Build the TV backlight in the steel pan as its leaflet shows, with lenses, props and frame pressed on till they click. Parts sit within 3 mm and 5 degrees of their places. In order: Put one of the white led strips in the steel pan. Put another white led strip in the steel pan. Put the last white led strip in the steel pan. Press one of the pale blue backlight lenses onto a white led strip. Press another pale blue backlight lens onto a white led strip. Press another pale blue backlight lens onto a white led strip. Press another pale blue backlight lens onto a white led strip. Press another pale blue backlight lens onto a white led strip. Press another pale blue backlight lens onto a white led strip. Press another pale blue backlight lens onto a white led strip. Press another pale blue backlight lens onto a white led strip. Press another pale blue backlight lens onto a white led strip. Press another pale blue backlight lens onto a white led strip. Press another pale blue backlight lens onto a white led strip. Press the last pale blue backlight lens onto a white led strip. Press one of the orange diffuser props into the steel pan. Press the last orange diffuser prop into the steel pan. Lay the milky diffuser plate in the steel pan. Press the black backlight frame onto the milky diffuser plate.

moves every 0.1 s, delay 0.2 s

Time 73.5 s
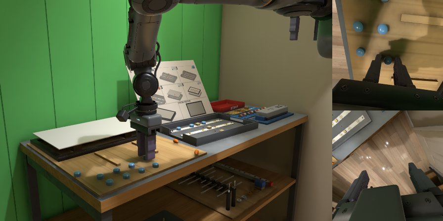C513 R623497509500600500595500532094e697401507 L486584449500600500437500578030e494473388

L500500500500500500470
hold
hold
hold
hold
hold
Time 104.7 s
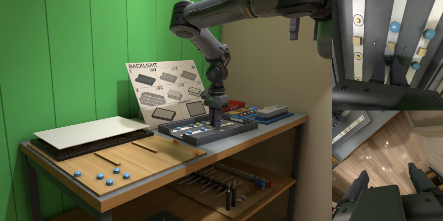C513 R623497509500600500595500532094e697402506 L551584536500600500437500578017e517483481

hold
L500506500
L500510500
L500510499
hold
hold
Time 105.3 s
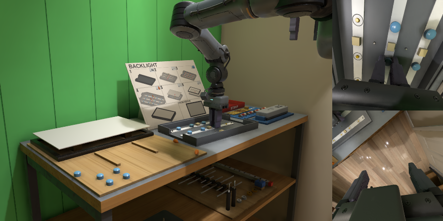C513 R623497509500600500595500532094e697402507 L552585537500600500437500578017e517483481

L500505499
L500501499500500500510
L500500500500500500507
L500500500
hold
hold
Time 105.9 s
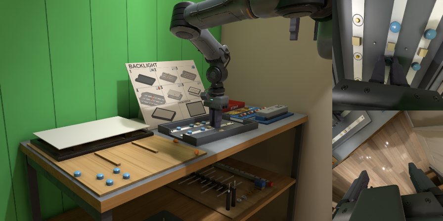C513 R623497509500600500595500532094e697402506 L552585537500600500437500578023e517483481

hold
L500498500
L499488498e496490497
L496477494e491484493
L485475482e480484481
L475479467500500500506e470486468
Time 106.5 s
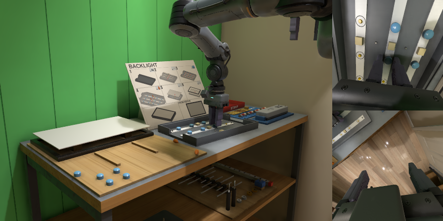C513 R623497509500600500595500532094e697401507 L551579535500600500437500578024e515479479

L469488458
L468496457
L468500457
L468500456
L467500456
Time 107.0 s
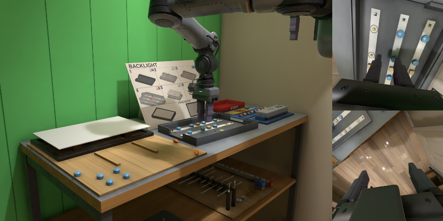C513 R623497509500600500595500532094e697401507 L535574514500600500437500578030e498475457

L467500456
L468500456e487494449
L468500456
L468500457
L468501456
